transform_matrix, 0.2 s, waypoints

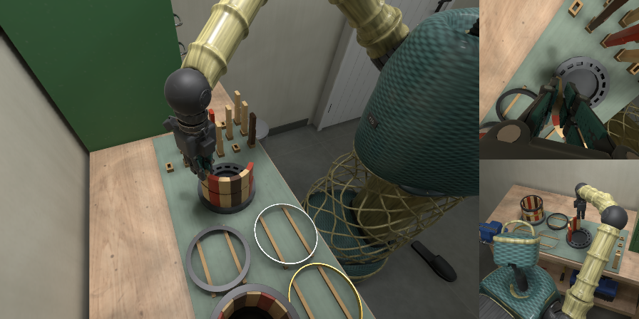R 755 173 170, 0 0 -100, -76 -65 0, 13. Base. Camera 691 562 653, -6 -65 -76, -100 8 1
matrix: 0.652 -0.758 0.005 0.755 -0.758 -0.652 0.000 0.173 0.003 -0.004 -1.000 0.170; gripper: 0.013
base: 0.000 0.000 0.000

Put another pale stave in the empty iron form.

matrix: 0.655 -0.756 0.004 0.754 -0.756 -0.655 0.002 0.172 0.001 -0.005 -1.000 0.165; gripper: 0.007
